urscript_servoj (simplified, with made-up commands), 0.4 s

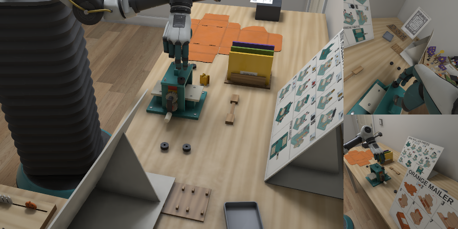R joints 43 5 62 -34 -106 85, 548 -383 173, 0 1 -100, -15 -99 -1, 30, tips 14 24 124, 23 70 126, 6 70 125, -10 40 66, -22 39 60. Torso joints 428. Base. Camera 521 -1348 720, -1 79 -61, 100 0 -1
servoj([0.7586, 0.0949, 1.0869, -0.5927, -1.8444, 1.4876])
rq_move(175)
set_thumb([0.014, 0.024, 0.124])
set_index([0.023, 0.070, 0.126])
set_middle([0.006, 0.070, 0.125])
set_ring([-0.010, 0.040, 0.066])
set_little([-0.022, 0.039, 0.060])
set_torso([0.428])
set_base([0.000, 0.000, 0.0000])

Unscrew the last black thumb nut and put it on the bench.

servoj([0.8660, 0.1373, 0.8524, -0.5461, -1.8968, 1.7725])
set_index([0.023, 0.069, 0.126])
set_middle([0.006, 0.069, 0.125])
set_ring([-0.010, 0.040, 0.065])
set_little([-0.021, 0.039, 0.060])
set_base([0.000, 0.000, -0.0005])
